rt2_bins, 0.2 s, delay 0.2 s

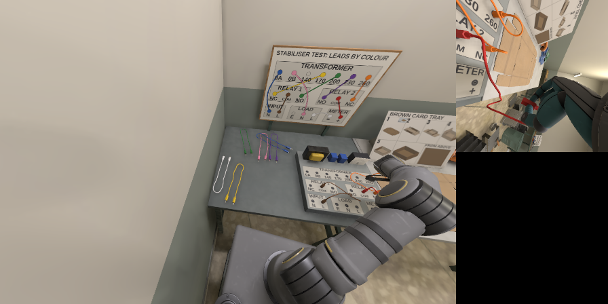R 430 -461 185, -57 -50 -66, 66 -75 -1, 1, tips 15 29 90, 15 48 91, 5 37 53. Base. Camera 14 177 764, 62 17 -77, 26 -97 0

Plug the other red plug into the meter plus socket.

0 128 128 106 127 130 125 255 128 128 128 128 128 128 128 128 128 128 128 128
